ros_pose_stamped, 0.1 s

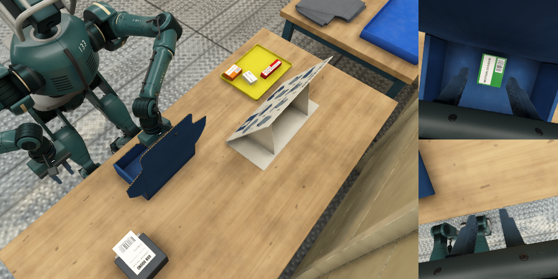R 373 -273 921, 15 0 -99, 0 -100 0, 35. L 538 13 894, 26 -1 -97, -1 -100 0, 59. Base. Camera 997 -319 1873, -32 41 -85, 76 65 3
right_pose: {position: {x: 0.3732, y: -0.2730, z: 0.9210}, orientation: {x: -0.997, y: 0.002, z: -0.073, w: 0.001}}
right_gripper: {position: 0.0345}
left_pose: {position: {x: 0.5384, y: 0.0126, z: 0.8944}, orientation: {x: 0.992, y: -0.003, z: 0.130, w: 0.003}}
left_gripper: {position: 0.0591}
base: {forward: 0.0000, left: 0.0000, turn_left: 0.000}

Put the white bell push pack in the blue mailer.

right_pose: {position: {x: 0.3734, y: -0.2723, z: 0.9212}, orientation: {x: -0.997, y: 0.002, z: -0.073, w: 0.000}}
left_pose: {position: {x: 0.5367, y: 0.0692, z: 0.8924}, orientation: {x: 0.991, y: -0.016, z: 0.129, w: 0.004}}
left_gripper: {position: 0.0563}
base: {forward: -0.0001, left: 0.0000, turn_left: 0.000}
